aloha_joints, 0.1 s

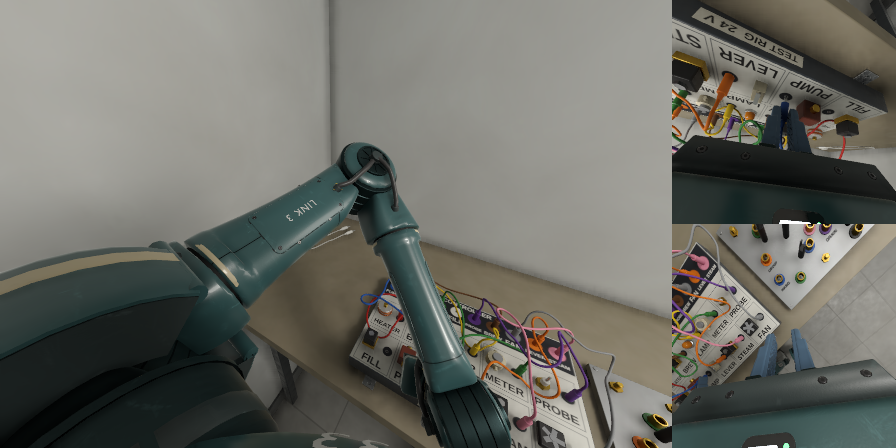R joints 115 61 -112 139 -97 83 -79, 349 -228 187, 24 -10 -97, -40 -92 -1, 22. L joints 99 4 -123 124 -123 88 -31, 359 49 75, 56 21 -81, -36 93 -1, 10. Torso joints 443. Base. Head 40 34. Camera 97 57 539, 63 53 -56, 64 -76 0
[1.727, 0.061, -2.153, 2.167, -2.150, 1.540, -0.535, 0.09, 2.004, 1.059, -1.954, 2.426, -1.696, 1.456, -1.379, 0.20, 0.443, 0.000, 0.000, 0.000, 0.700, 0.600]

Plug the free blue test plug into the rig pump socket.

[1.716, 0.057, -2.163, 2.158, -2.162, 1.536, -0.531, 0.00, 2.004, 1.058, -1.954, 2.424, -1.695, 1.455, -1.380, 0.20, 0.443, 0.000, 0.000, 0.000, 0.700, 0.600]
